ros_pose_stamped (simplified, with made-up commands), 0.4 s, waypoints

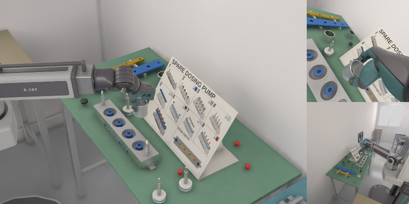R 594 -185 164, 1 1 -100, 90 44 1, 48, tips 15 13 123, 24 77 123, 7 76 123, -8 29 65, -17 31 57. Base. Camera 6 -1353 1220, 38 68 -63, 87 -49 -1
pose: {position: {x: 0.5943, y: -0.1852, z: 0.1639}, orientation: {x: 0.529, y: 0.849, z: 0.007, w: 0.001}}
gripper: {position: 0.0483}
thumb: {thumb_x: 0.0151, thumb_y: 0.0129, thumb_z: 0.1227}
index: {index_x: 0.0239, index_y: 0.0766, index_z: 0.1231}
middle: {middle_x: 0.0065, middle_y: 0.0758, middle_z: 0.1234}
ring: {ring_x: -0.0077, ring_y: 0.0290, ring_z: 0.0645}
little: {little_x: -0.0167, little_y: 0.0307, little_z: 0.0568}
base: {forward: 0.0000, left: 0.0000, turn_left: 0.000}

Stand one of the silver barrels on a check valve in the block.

pose: {position: {x: 0.5508, y: -0.2553, z: 0.1244}, orientation: {x: 0.560, y: 0.829, z: 0.003, w: -0.001}}
gripper: {position: 0.0334}
thumb: {thumb_x: 0.0162, thumb_y: 0.0380, thumb_z: 0.1167}
index: {index_x: 0.0221, index_y: 0.0626, index_z: 0.1212}
middle: {middle_x: 0.0061, middle_y: 0.0607, middle_z: 0.1193}
ring: {ring_x: -0.0086, ring_y: 0.0291, ring_z: 0.0630}
little: {little_x: -0.0158, little_y: 0.0308, little_z: 0.0578}
